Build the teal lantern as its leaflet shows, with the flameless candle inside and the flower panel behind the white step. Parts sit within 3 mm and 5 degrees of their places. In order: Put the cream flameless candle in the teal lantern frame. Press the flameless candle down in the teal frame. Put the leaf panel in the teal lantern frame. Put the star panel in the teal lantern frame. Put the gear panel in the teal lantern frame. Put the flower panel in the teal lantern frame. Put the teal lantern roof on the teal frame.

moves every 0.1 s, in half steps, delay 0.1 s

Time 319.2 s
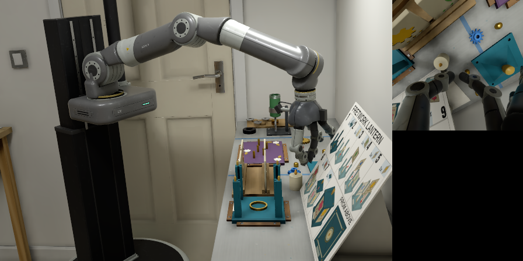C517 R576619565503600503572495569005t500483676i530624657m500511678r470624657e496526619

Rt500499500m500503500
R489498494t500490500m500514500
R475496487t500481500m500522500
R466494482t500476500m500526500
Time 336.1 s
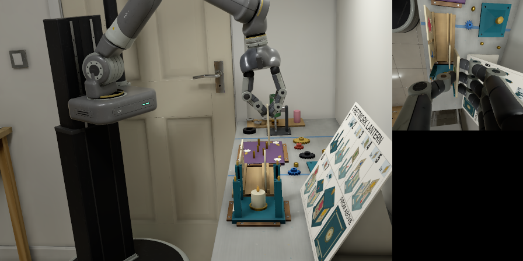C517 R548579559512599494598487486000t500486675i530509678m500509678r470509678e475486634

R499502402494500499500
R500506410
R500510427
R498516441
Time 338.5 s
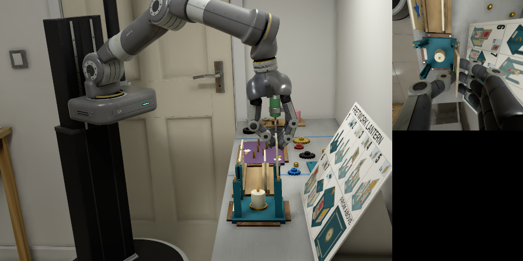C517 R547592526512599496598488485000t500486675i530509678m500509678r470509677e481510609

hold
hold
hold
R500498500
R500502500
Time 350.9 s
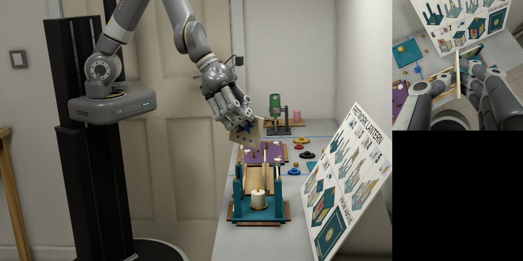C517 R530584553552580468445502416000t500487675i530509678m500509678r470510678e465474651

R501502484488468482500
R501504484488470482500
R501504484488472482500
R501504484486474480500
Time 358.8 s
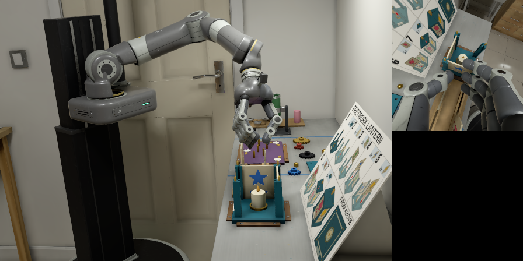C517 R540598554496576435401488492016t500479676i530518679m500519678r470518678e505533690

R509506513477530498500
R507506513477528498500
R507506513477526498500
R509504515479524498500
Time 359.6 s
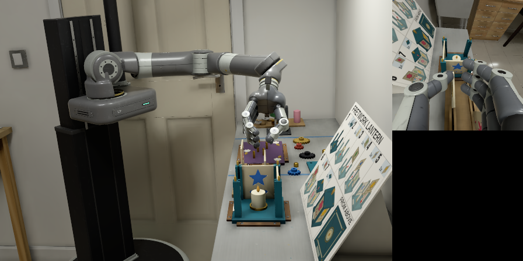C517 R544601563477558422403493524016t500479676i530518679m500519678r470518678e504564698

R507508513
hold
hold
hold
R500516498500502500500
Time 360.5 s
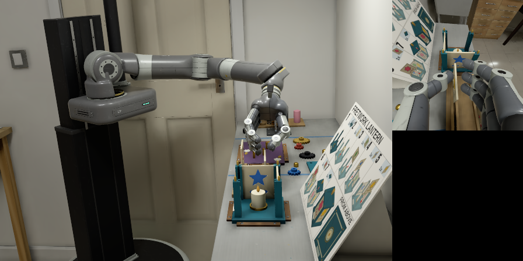C517 R545608565476558423403493525016t500479676i530518679m500519678r470518678e504569699

R500554500t500504500i500495500m500495500r500496500
R500536500t500505500i500494500m500494500r500495500
R498520500t500505500i500494500r500495500
Rt500505500i500494500m500494500r500495500
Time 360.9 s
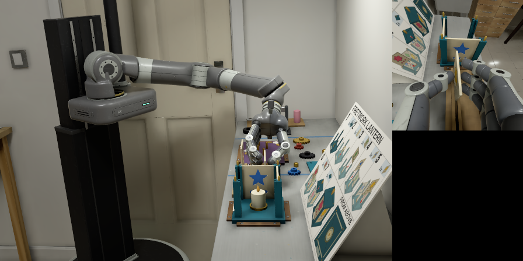C517 R545620565476558422403493525011t500482676i530515679m500515678r470516678e503576698

R500502500t500505500i500494500m500494500r500495500
Rt500505500m500494500r500495500
Rt500500499i500498499m500499499r500495500
Rt500509496i500495497m500495497r500496498
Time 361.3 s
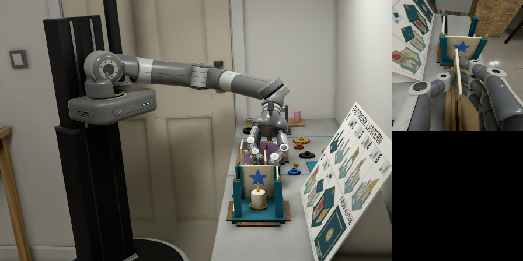C517 R545621565476558422403493525002t500485677i530510679m500510679r470511679e503577698

Rt500517492i500491496m500491496r500492496
R500494500t500524488i500488495m500488495r500490495
R500486500i500488495r500489495
R498470500m500488495
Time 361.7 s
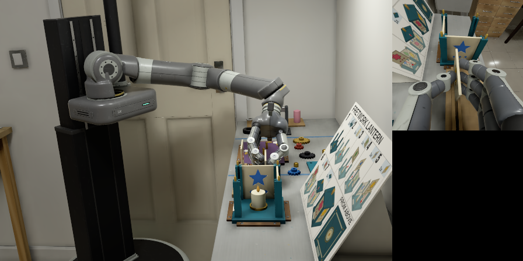C517 R545621565476558423403493525000t500487676i530509678m500509678r470510678e503576698

R498458498
R500460500
R502470500
R500484500
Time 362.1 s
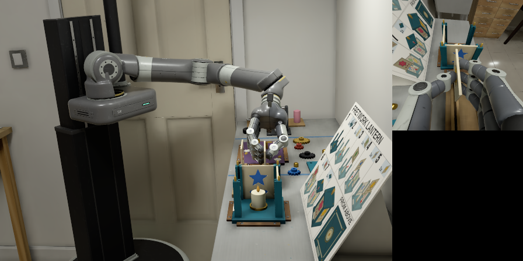C517 R545612565476559423403493525000t500487676i530509678m500509678r470510678e504571699

hold
hold
hold
R500476500
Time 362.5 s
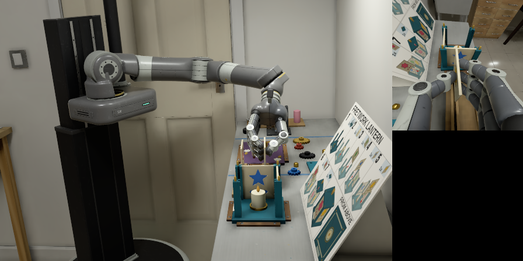C517 R545611565476558423403493525000t500487676i530509678m500509678r470510678e504570699

R500450500
R500426498
R499414496502498502500
R496430491511488502500
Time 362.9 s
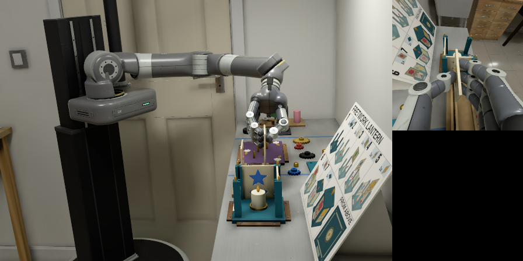C517 R545596565476559423403493524000t500487676i530509678m500509678r470510678e505561699

R491452484519476502500
R489468478523472502500
R489476474522470500500e495402483
R488482472520468500500
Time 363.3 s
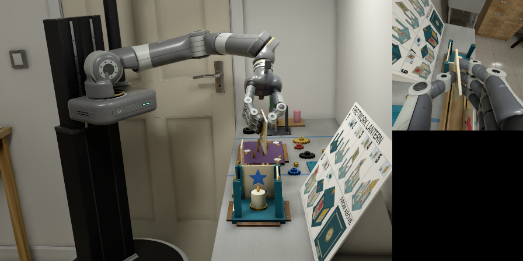C517 R544589561488569429401489506000t500487676i530509678m500509678r470510678e504545698

R488486470518468500500
R487488468516466499500
R487490466514464497500
R485492464514464497500
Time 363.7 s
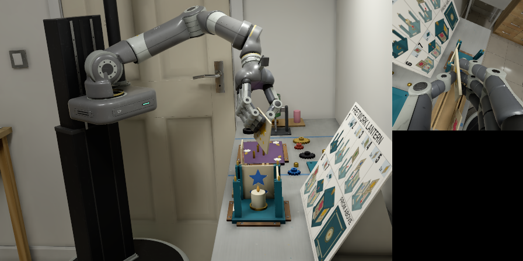C517 R541586553508579439404491475000t500487676i530509678m500509678r470510678e500517686

R484496462511464496500
R484498462507464495500
R483496465505464493500
R485496466502464491500
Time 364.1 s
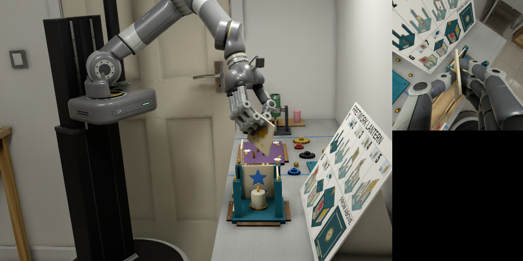C517 R539586546524582448412495452000t500487676i530509678m500509678r470510678e494500673

R485498464500462492500
R485500464498464490500
R485500464495464487500e439458408
R485500466495464487500
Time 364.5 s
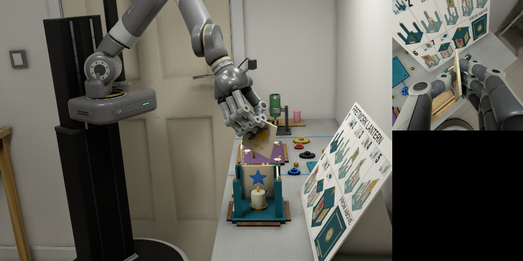C517 R535585538545578457431500427000t500487676i530509678m500509678r470510678e476482648

R485500468493466485500
R487502468491468484500
R487504468489468484500
R487504468488468482500
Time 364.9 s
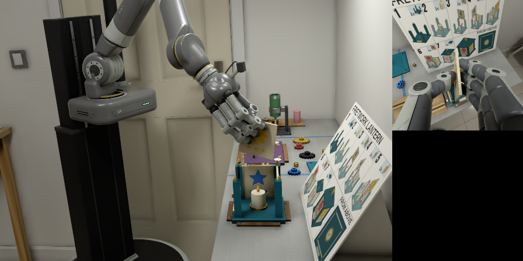C517 R533585531563569465451500413000t500487676i530509678m500509678r470510678e469481633

R488506470488470480500
R486508470488472480500
R487508468488476482500
R486512460491484487500r500488494
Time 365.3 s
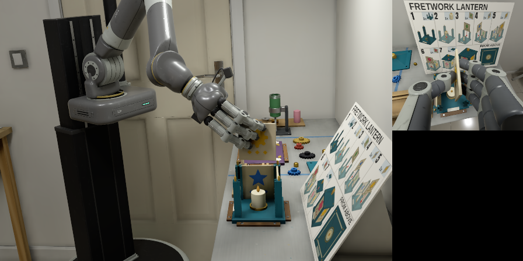C517 R531586524578557473470496405000t500487676i530509678m500509678r470510678e467486620

R483518454495490493500
R487520464
R491522477
R498514490
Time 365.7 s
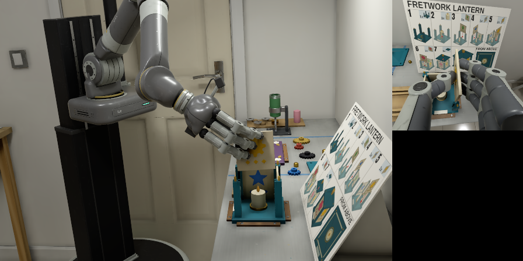C517 R528590516581554476475495403000t500487676i530509678m500509678r470510677e467492611

hold
hold
hold
R500508502500500498500
R500516502499500496500
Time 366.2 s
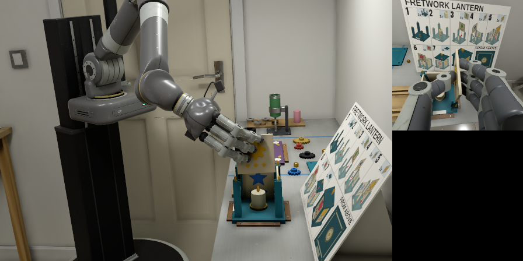C517 R528591516581554476475495403000t500487676i530509678m500509678r470510677e467493610

R500518500
R500514500
R500512502
R500512502
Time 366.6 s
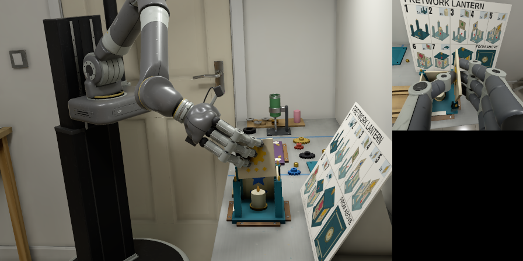C517 R528594516582552475474495403000t500487676i530509678m500509678r470510677e468495608

R498510500
R496506501
R500504500501500504500
R506506499502500508500
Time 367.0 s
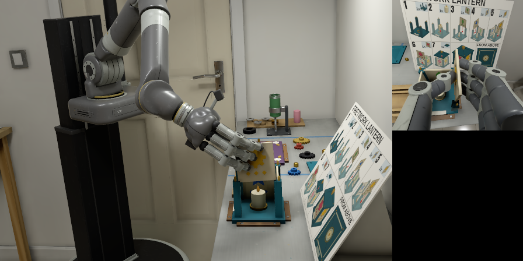C517 R528596516582552476474495403000t500487676i530509678m500509678r470510677e468496608

R508508498502500510500
R506508499500502508500
R504504499
R500502502500500502500
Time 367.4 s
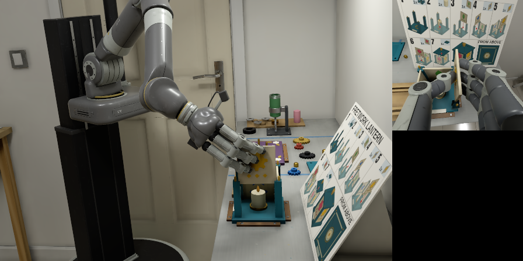C517 R529598516578557475474494404000t500487676i530509678m500509678r470509677e470496609

R500500500
hold
R500502500
R500514500e509512496
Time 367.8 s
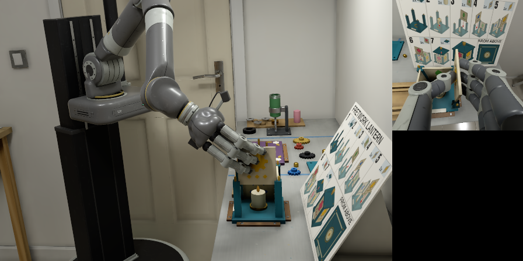C517 R529598516578558476474494403000t500487676i530509678m500509678r470510677e470496609

R500530500
R500548500
R498558500
R498564500
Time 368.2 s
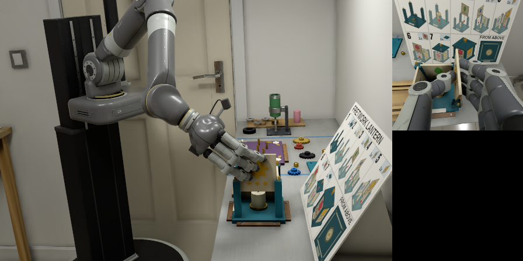C517 R529606516578558476475494403000t500487676i530509678m500509678r470509677e473502606

R500562500
R500548500
R500534500
R500522500
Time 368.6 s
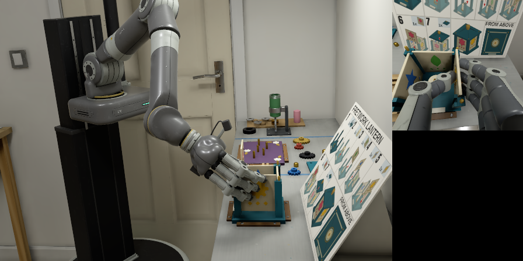C517 R529618516578558476475494403000t500487676i530509678m500509678r470510677e474508602

R500514500t500517492i500491496m500491496r500492496
Rt500506498i500497499m500497499r500497499
R498504500500500500500t500499500i500501500m500501500r500501500
R500504500t500498500i500502500m500502500r500502500
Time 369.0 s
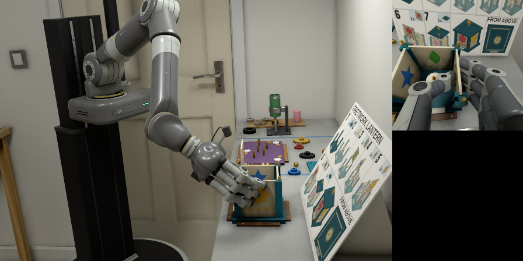C517 R529621516578558476475494403000t500487676i530509678m500510678r470510678e475510601

Rt500497500i500503500m500503500r500503500
Rt500496500i500504500m500504500r500504500
Rt500493500i500508500m500507500r500506500
Rt500496500
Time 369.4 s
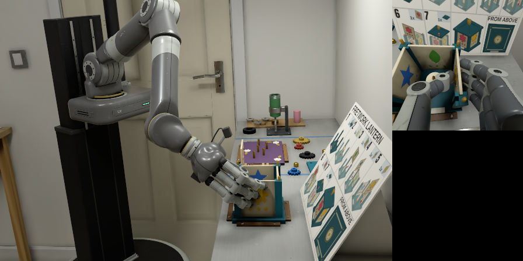C517 R529621516578558476475494403006t500483676i530512679m500513678r470513678e475510601

hold
Ri500501500
hold
hold
R500478500
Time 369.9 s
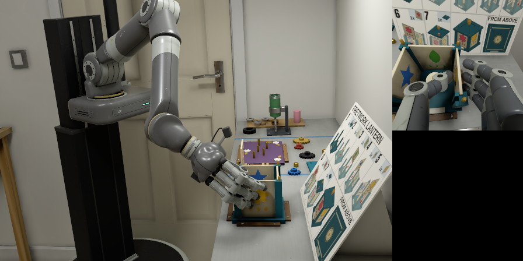C517 R529621516578558476475494403016t500479676i530519679m500518678r470518678e475510601

R500452500
R498424502e492454530
R500412508503504504500
R504426520508514511500
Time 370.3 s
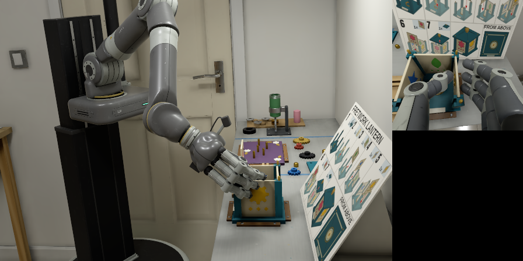C517 R529611516578557476474494404016t500479676i530518679m500519678r470518678e473504605

R504450532513522516500
R504468540516526519500
R504478542516530519500
R505484546514532518500
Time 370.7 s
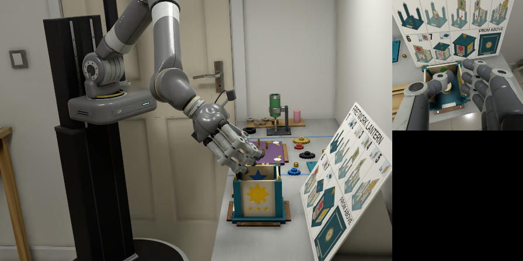C517 R529599522568567471461499408016t500479676i530518679m500519678r470518678e473491619

R504488548512532518500
R504492550512532518500
R504496552509534516500
R505498554507534515500e532504589
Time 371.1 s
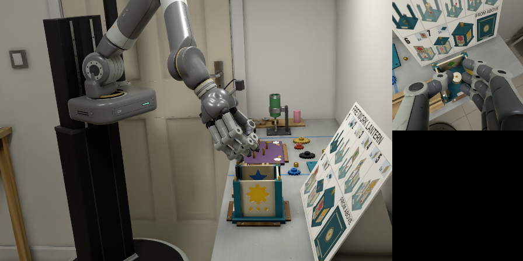C517 R529597532550578464440502420016t500479676i530518679m500519678r470518678e476485636

R505498556505536513500
R505500556502536512500
R505500556502538510500
R505500556500538510500
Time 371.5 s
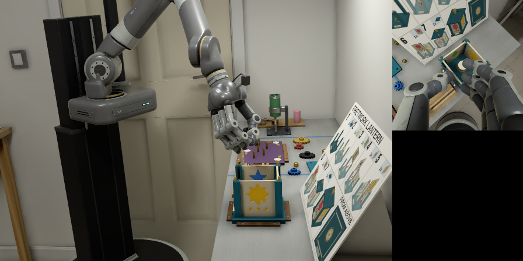C517 R530596544532584456421499439016t500479676i530518679m500519678r470518678e483487656

R505500558496536509500
R504500558491538508500
R504498558489538506500
R505500556489536504500
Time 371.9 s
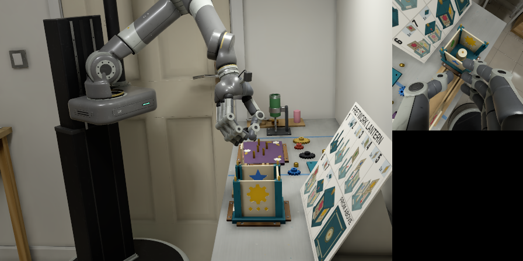C517 R530596556514584448407493464016t500479676i530518679m500519678r470518678e493502681

R505502554486536503500
R502502553482534502500
R505502554480534502500
R504504552480532502500
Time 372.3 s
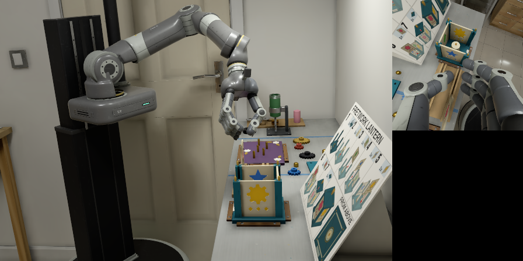C517 R530595568498578437401490491016t500479676i530518679m500519678r470518678e497525703

R504506548478532500500
R502508549478530500500
R502512551480524500500
R502518551488516500500
